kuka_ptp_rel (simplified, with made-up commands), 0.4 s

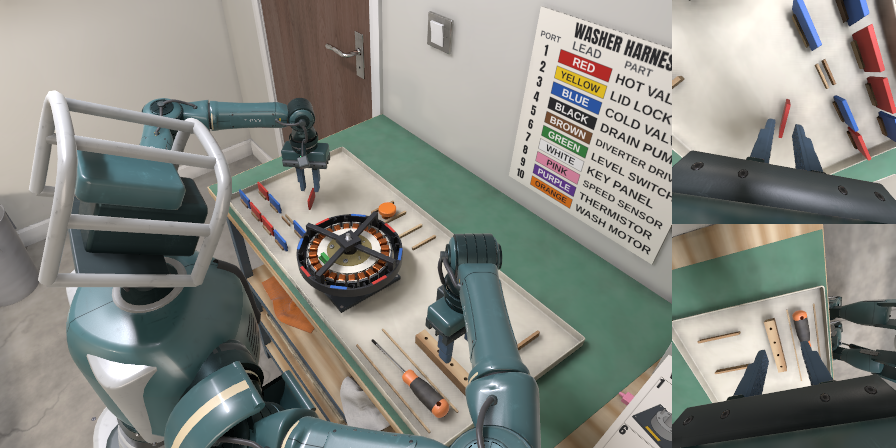R joints 128 53 -116 112 -67 86 -37, 407 -233 156, 0 1 -100, -100 -1 0, 46. L joints 112 61 -119 88 -79 81 -111, 487 389 61, 0 0 -100, -71 70 0, 26. Torso joints 335. Base. Camera 19 -561 878, 36 65 -67, 83 -55 -7

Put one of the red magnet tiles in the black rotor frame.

R: PTP_REL {A1 -0.11, A2 0.03, A3 -0.07, A4 0.08, A5 -0.13, A6 -0.15, A7 0.03}
L: PTP_REL {A1 -1.02, A2 -0.57, A3 -2.46, A4 0.25, A5 -0.38, A6 -3.38, A7 1.62}
SET_torso({t1 1.2})
